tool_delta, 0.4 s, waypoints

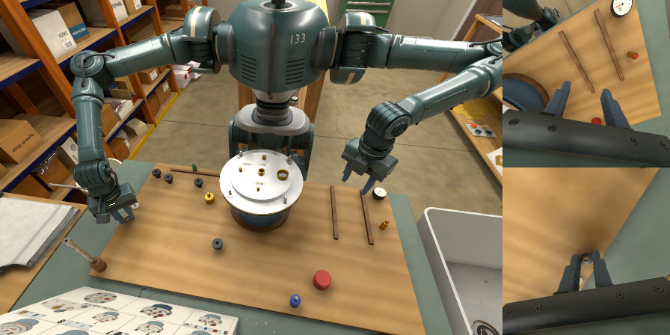R -395 639 377, 0 100 0, -87 0 -50, 20. L 279 502 398, 0 100 0, 65 0 -76, 49. Base. Camera 676, -1 74 68, 100 1 0

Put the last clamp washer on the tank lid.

R543466445500500497492 L500500500
